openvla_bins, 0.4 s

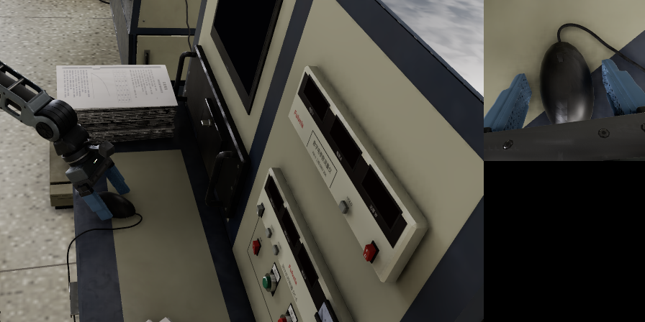R -290 91 1250, 45 79 42, -25 56 -79, 82. Camera 908, 14 -77 -62

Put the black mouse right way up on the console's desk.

128 129 128 128 128 128 146
